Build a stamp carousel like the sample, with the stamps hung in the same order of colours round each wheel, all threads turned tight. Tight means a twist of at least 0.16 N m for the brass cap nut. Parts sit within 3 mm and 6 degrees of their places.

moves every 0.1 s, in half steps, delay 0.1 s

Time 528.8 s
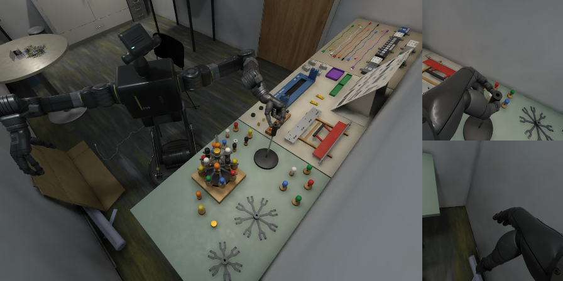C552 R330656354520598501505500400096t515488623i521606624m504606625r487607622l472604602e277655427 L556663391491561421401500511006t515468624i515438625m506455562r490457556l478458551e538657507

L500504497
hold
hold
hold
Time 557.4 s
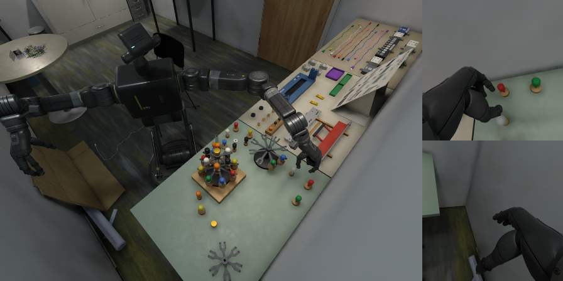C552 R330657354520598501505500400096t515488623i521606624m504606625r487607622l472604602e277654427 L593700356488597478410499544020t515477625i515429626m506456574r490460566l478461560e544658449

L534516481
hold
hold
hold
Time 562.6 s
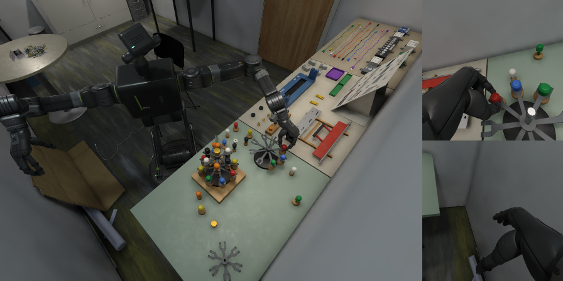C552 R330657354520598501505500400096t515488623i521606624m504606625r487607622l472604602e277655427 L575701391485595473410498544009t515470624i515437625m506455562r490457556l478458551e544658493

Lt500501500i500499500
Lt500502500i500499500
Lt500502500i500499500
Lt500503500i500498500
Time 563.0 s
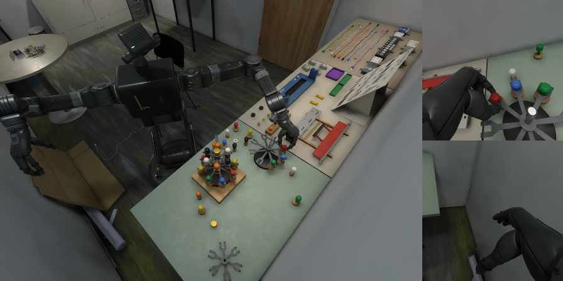C552 R330657354520598501505500400096t515488623i521606624m504606625r487607622l472604602e277655427 L575702391485595473410498544012t514472624i515435625m506455562r490457556l478458551e544658493

Lt500505500i500495500m500500502r500501501l500501501
Li500495500m500503504r500501502
Li500496500m500502507r500502506l501502505
Lm500502508r500501504l501501504
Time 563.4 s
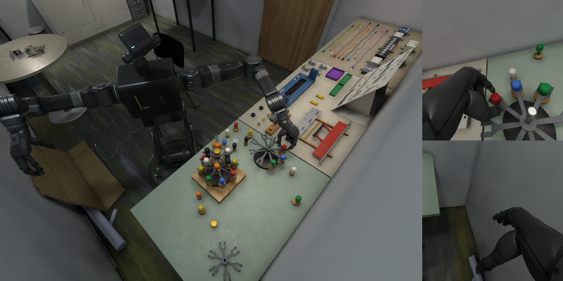C552 R330657354520598501505500400096t515488623i521606624m504606625r487607622l472604602e277655427 L575702391485595473410498544018t514477624i515430625m506457566r490458558l478460553e544658493

L497488500500502500500i500499500m500500506r500501507
L494468503499506499500t501500500m500500502r500501505l501501503
L479456509497514497500m500500502
L456462523496526498500m500500502l501501503
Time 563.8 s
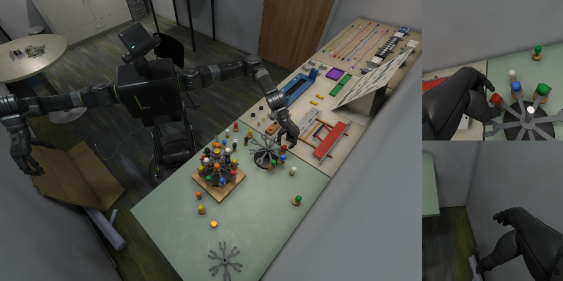C552 R330657354520598501505500400096t515488623i521606624m504606625r487607622l472604602e277655427 L574697392485595473412500548019t515477624i515429625m507457571r490460565l479461557e543658495

L437474535496536501500r500500501l500500502
L427480542496540504500m500499502
L423484540496542504500
L423488538497542506500e476514550
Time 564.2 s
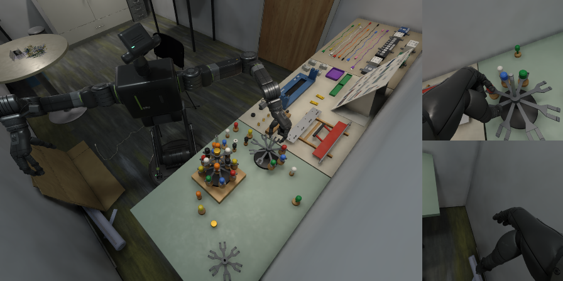C552 R330656354520598501505500400096t515488623i521606624m504606625r487607622l472604602e277655427 L560693399478594475426500568019t515477624i515429625m507457574r490460566l479461559e539659505

L421494533497542506500
L420500529497542506500
L419506525498542504500
L419512519498542504500
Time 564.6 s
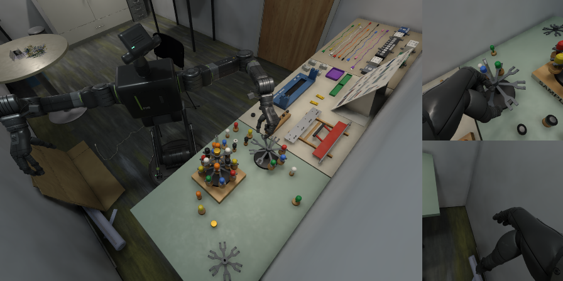C552 R330656354520598501505500400096t515488623i521606624m504606625r487607622l472604602e277655427 L545693406469593481448500585019t515477624i515429625m507457574r490460566l479461559e535661513

L418518515497542506500
L416524511498542507500e496512504
L416526508498542507500e499514501
L416526505500542506500
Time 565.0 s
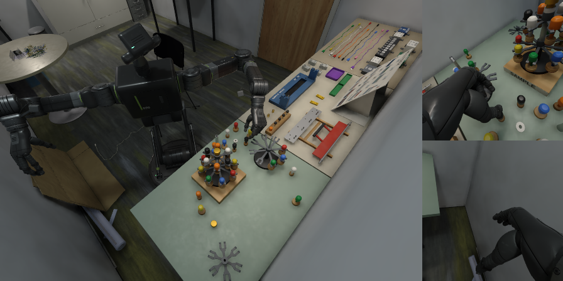C552 R330656354520598501505500400096t515488623i521606624m504606625r487607622l472604602e277655427 L528697409462592489473500596019t515477624i515429625m507457574r490460566l479461559e534663514

L416526502500540506500
L418524501500540506500
L428520500500534506500
L445514500498526504500
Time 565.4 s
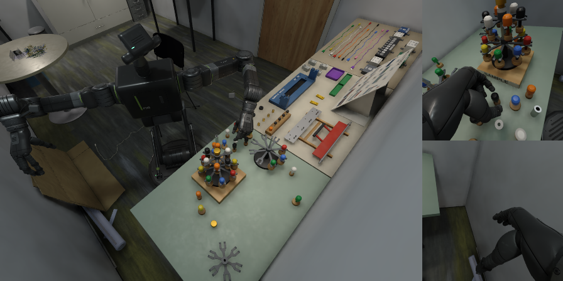C552 R330657354520598501505500400096t515488623i521606624m504606625r487607622l472604602e277655426 L513702410457590500499500600019t515477624i515429625m507457574r490460566l479461559e536663512

L465508500500516503500
hold
hold
hold
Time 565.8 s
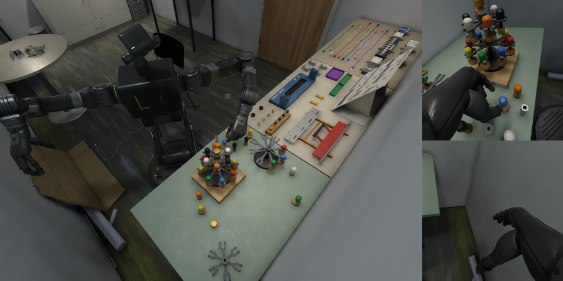C552 R330657354520598501505500400096t515488623i521606624m504606625r487607622l472604602e277655426 L508703410456590502506500600019t515477624i515429625m507457574r490460566l479461559e536662510

hold
hold
L501500499
hold
L501500499
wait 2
L492518500
L483538500t500498500i500502500
L477550499t500496500i500508500e502504496
L479544498t500496500i500505500
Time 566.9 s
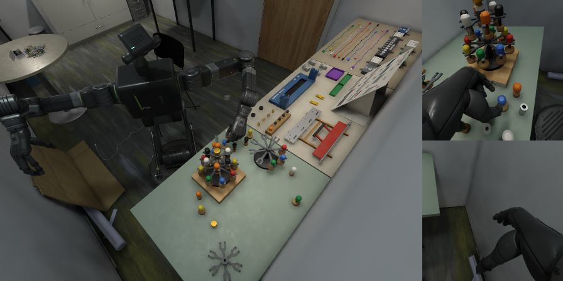C552 R330657354520598501505500400096t515488623i521606624m504606625r487607622l472604602e277655427 L506708410456590503506500600018t515476624i515430625m507457574r490460566l479461559e537662510

L486528497t500496500i500505500
Lt500496500i500504500
hold
Lt500501500i500501500
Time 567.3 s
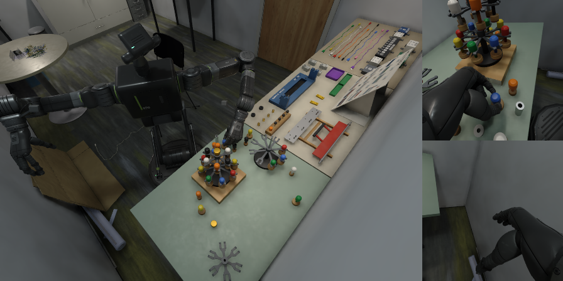C552 R330657354520598501505500400096t515488623i521606624m504606625r487607622l472604602e277655427 L504713410456590503506500600010t515472624i515436626m507457574r490460566l479461559e537662509

Lt500496499i501504499m500500499
L500488500t500492498i501509497m500500497r500500497l500499498
L500466500500498500500t501488497i502511497l501500497
L501436499500496500500m500500497r500500497l501499497
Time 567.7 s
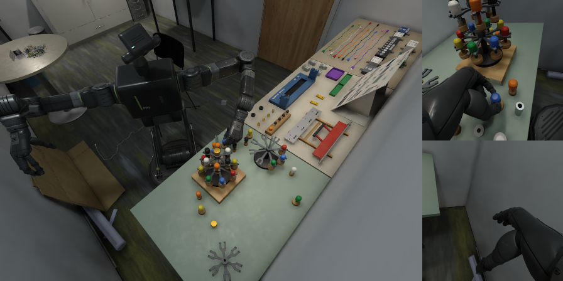C552 R330657354520598501505500400096t515488623i521606624m504606625r487607622l472604602e277655427 L504710410456590502506500600009t515471624i515438625m507456572r490460564l478461558e537662510

L501406499500494500500t501488497m500500497r500500497l501499498
L521406499500490500500t501489497i501511497m500500497r500500497l501499498
L558430497500484500500m500500497l500500498e495510510
L595460495499478501500m500500497r500500497l500500498e494510506
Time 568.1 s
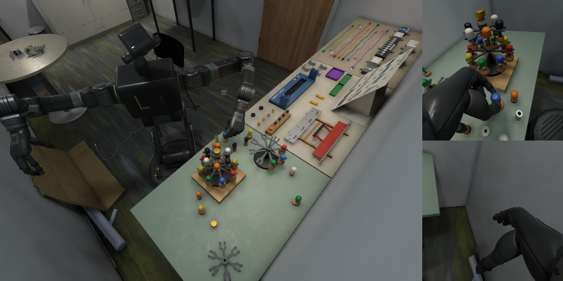C552 R330657354520598501505500400096t515488623i521606624m504606625r487607622l472604602e277655427 L508694410457590499499501600009t515471624i515438625m507456569r490460561l479460555e536663511

L613482495500476503500e496508507
L615498493501476501500m500500497r500499497l500499498e500500500
L604512490500480500500e503500494
L580522482500486500500m500500497r500499498l500499498
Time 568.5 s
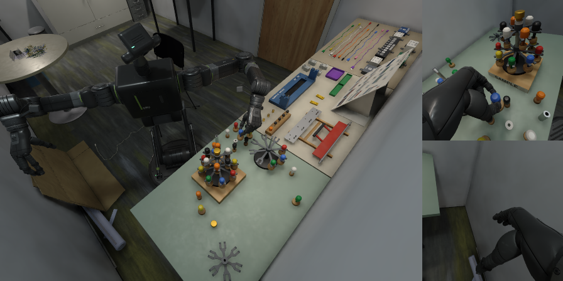C552 R330656354520598501505500400096t515488623i521606624m504606625r487607622l472604602e277654427 L529693409456589492483501599009t515471624i515438625m507456565r490459558l478459552e536664512

L553532480
L527530482
Lm500499499r500499499l500499499
hold
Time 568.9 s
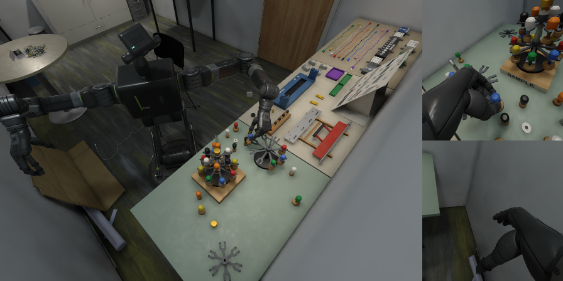C552 R330657354520598501505500400096t515488623i521606624m504606625r487607622l472604602e277655427 L537698405456589491481500598009t515471624i515438625m507456563r490458556l478458551e537663509

L500498500499498499500
hold
hold
L506502492
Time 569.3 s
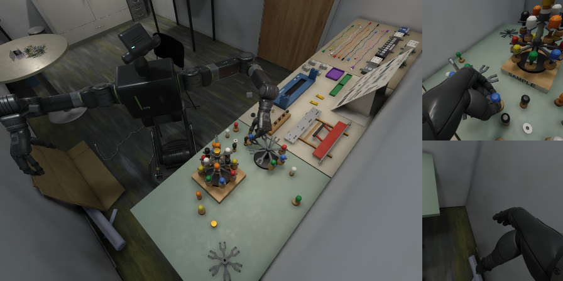C552 R330656354520598501505500400096t515488623i521606624m504606625r487607622l472604602e277655427 L537698406456589490480501598009t515471624i515438625m507455563r490458556l478458551e537663509

L516502485
L522504479
L522504479499500499500
L517508483
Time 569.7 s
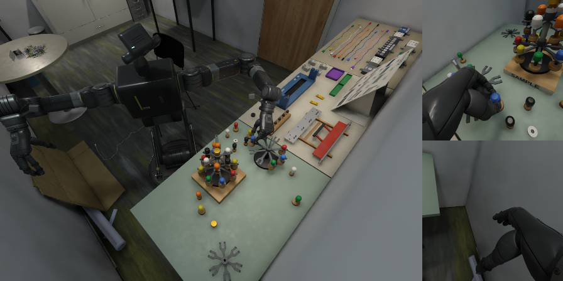C552 R330657354520598501505500400096t515488623i521606624m504606625r487607622l472604602e277655427 L540699402457590490480501598009t515471624i515438625m507455563r490458556l478458551e539663506

L513510488
hold
hold
hold
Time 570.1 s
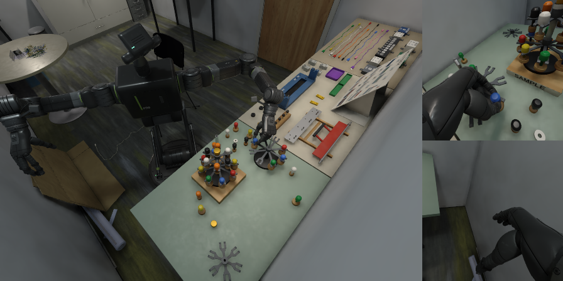C552 R330657354520598501505500400096t515488623i521606624m504606625r487607622l472604602e277655427 L542700401457590490480502598009t515471624i515438625m507455563r490458556l478458551e539662505

hold
hold
L501500499t501495499i501506499
L501502499t500501500i500501500
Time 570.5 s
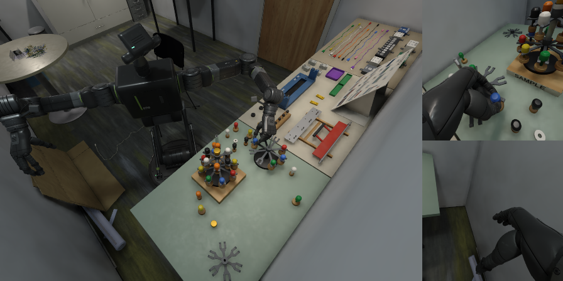C552 R330657354520598501505500400096t515488623i521606624m504606625r487607622l472604602e277655427 L542700401457590490480502598009t515471624i515437626m507455563r490458556l478458551e539662505

Li500499500
Lt500502500i500498500
Lt500502500i500498500
Lt500502500i500497500
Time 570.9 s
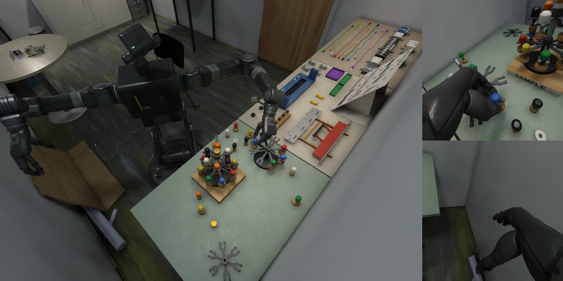C552 R330657354520598501505500400096t515488623i521606624m504606625r487607622l472604602e277655427 L542700401457590489480502598013t515473624i515435626m507455563r490458556l478458551e539662505

Lt500505500i500494499m500501504r500500503l500502503
Lt500503500r500501504l500501503
Li500496500m499500506r500503505l501502506
Lt500501500m499500506r500501506l501501503
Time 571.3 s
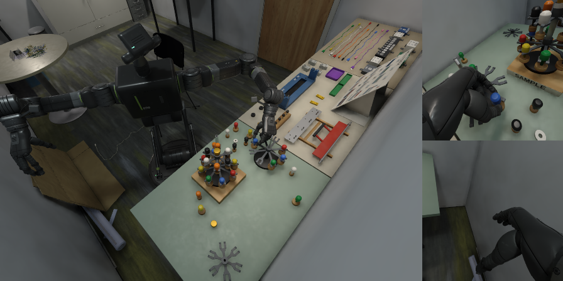C552 R330657354520598501505500400096t515488623i521606624m504606625r487607622l472604602e277655427 L542701401457590490480502598019t515477624i515430625m507456567r490459560l478459554e539662505

L508492503501500499500m500500506
L522482509503498497500m500501504r500499503l500500502
L526474533506496489500m500500502r500500502
L510476568508490479500m500500502r500500502e470510556
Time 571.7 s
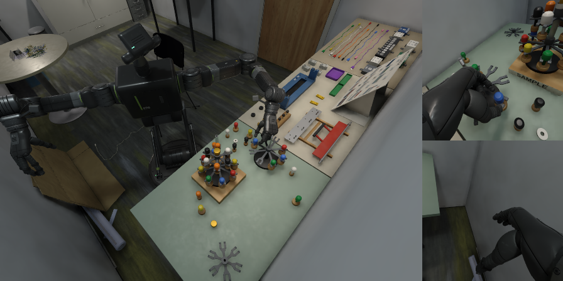C552 R330657354520598501505500400096t515488623i521606624m504606625r487607622l472604602e277655427 L545698403460591491479501598019t515477624i515429626m506457573r490459565l478460557e539662506

L489492596509486469500l500500502
L472514604509486466500
L466532590508488471500
L471530563508492479500l501501501
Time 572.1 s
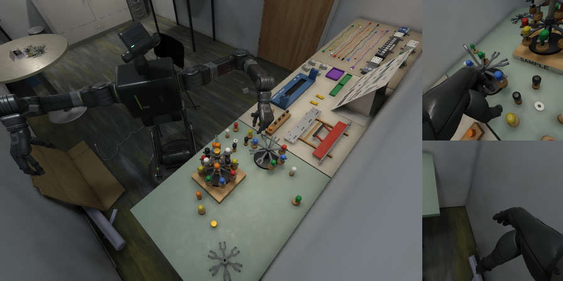C552 R330656355520598501505500400096t515488623i521606624m504606625r487607622l472604602e277654427 L543700422480598493470501595020t515477624i515429626m506457574r490459566l478460559e528664523

L482522536505494487500e465504536
L493510515
L498504504501500499500
hold
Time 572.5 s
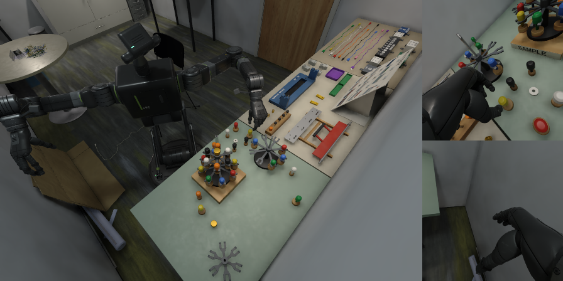C552 R330657354520598501505500400096t515488623i521606624m504606625r487607622l472604602e277655427 L540703427486599494468501595020t515477624i515429626m506457574r490460566l479461560e523664528

hold
L497518497
L494538494t500498500i500504499
L494550494t500492500i500506499
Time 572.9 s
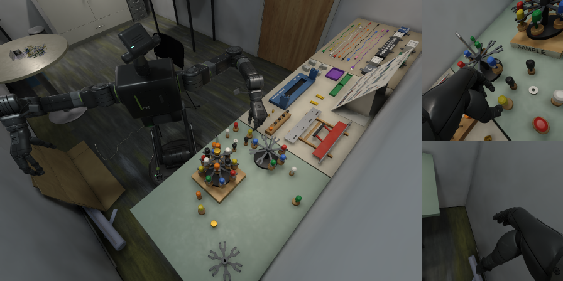C552 R330656354520598501505500400096t515488623i521606624m504606625r487607622l472604602e277655427 L540706427485599495468500595019t515477624i515429626m506457574r490460566l479461560e523664528

L494546494t500491500i500505500
L496528496t500496500i500503500
Lt500497500i500503500
Lt500498500i500505500
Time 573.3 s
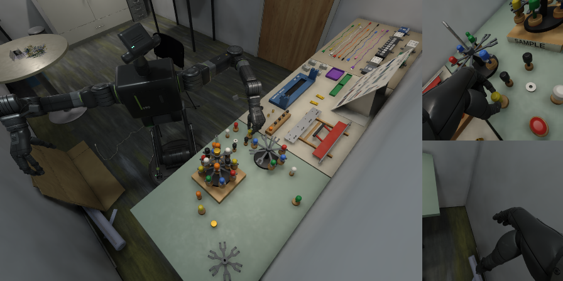C552 R330656354520598501505500400096t515488623i521606624m504606625r487607622l472604602e277655427 L539712426485599495468500595010t515470624i515434625m507457574r490460566l479461560e523664528

hold
L501500499t500498499i500503499
L501490499500498500500t501493498i501506498m500500497r500500497l500500498
L501474499500496500500t501490497i502508497e499504501
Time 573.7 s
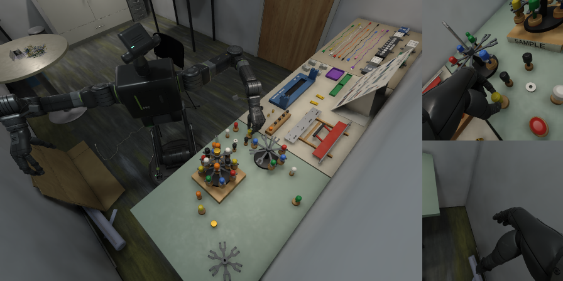C552 R330656354520598501505500400096t515488623i521606624m504606625r487607622l472604602e277655427 L539711427486599495467500594008t515470624i515436625m507456573r490460565l479461559e523663528

L507452496500490500500m500500497l501500497e501502499
L520438492500482500500t500490497i501509497m500500497r500500497l501499497e507498493
L540444487501474501500m500500497e517492483
L563464482501468501500t501490497m500500497r500500497l500500498e525492474
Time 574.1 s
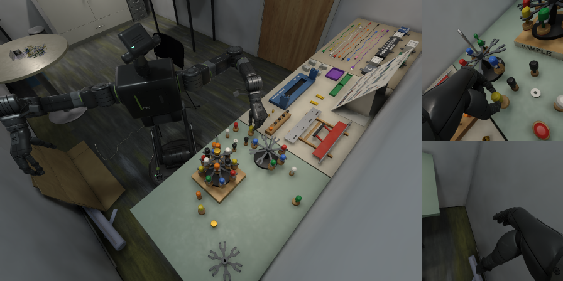C552 R330657354520598501505500400096t515488623i521606624m504606625r487607622l472604602e277655427 L543702426486599493458500591007t515469624i516436625m507456570r491460562l479460556e524663527

L578484478501464501500i501510498m500500497r500500497l500500498e529488470
L583494477500462500500m500500497l500500498e528492468
L583494477500460500500m500500497r499500497l500499498
L580494477500462500500
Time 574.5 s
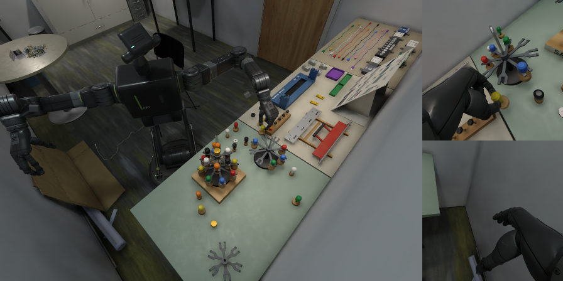C552 R330657354520598501505500400096t515488623i521606624m504606625r487607622l472604602e277655427 L558700422487599490437499577007t515468624i515436625m507456566r490460559l479460553e530662521

L573494469500468500500i502511497m500500497r500499498l500499498
L561496456500478500500
L544498450
L530498453m500499499r499499499l500499499
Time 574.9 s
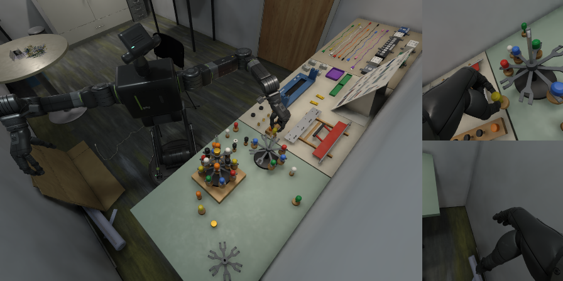C552 R330656354520598501505500400096t515488623i521606624m504606625r487607622l472604602e277655427 L570699414488599488425499566007t515468624i515436625m507456563r491459557l479459552e536660511

L518498467500498497500
L508498482
Lr500498499
hold
